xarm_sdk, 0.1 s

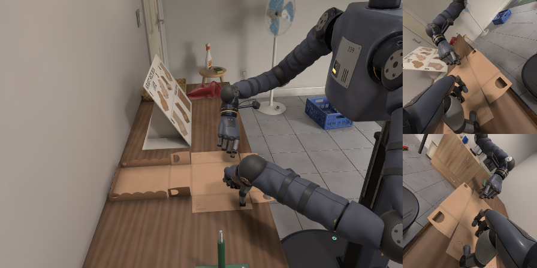R 428 -96 16, 14 11 -98, -6 99 11, 29, tips 16 16 107, 16 78 108, 6 43 74, -10 41 66, -22 39 60. L 418 124 18, 15 -10 -98, -4 99 -10, 29, tips 16 -16 107, 16 -78 108, 6 -43 75, -10 -40 66, -21 -39 60. Base. Camera 497 826 636, 3 -87 -50, -100 -1 -5
right.set_servo_cartesian([428.4, -96.2, 16.2, 173.9, 8.6, -177.5])
right.set_gripper_position(258)
right.move_thumb(16.3, 16.4, 107.0)
right.move_index(16.3, 77.7, 107.6)
right.move_middle(6.5, 43.2, 73.8)
right.move_ring(-10.2, 40.5, 66.0)
right.move_little(-21.5, 38.9, 59.5)
left.set_servo_cartesian([417.6, 124.2, 17.6, -174.0, 8.4, -177.0])
left.set_gripper_position(258)
left.move_thumb(16.3, -16.5, 106.7)
left.move_index(16.0, -77.6, 107.7)
left.move_middle(6.0, -43.5, 74.7)
left.move_ring(-9.9, -39.9, 65.6)
left.move_little(-21.4, -39.3, 60.0)
base.move(0.0, 0.0, 0.0)

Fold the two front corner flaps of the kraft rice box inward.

right.set_servo_cartesian([401.1, -99.5, 13.0, 174.8, 7.2, -177.2])
right.move_thumb(16.4, 16.3, 107.0)
right.move_index(16.3, 77.8, 107.6)
right.move_middle(6.5, 43.2, 73.4)
right.move_ring(-10.2, 40.5, 66.2)
right.move_little(-21.3, 38.9, 59.5)
left.set_servo_cartesian([390.2, 125.5, 13.4, -175.1, 7.0, -177.6])
left.set_gripper_position(255)
left.move_thumb(16.2, -16.3, 106.6)
left.move_index(16.0, -77.3, 107.3)
left.move_middle(6.0, -43.1, 74.4)
left.move_ring(-10.0, -39.8, 66.3)
left.move_little(-20.8, -39.4, 59.7)
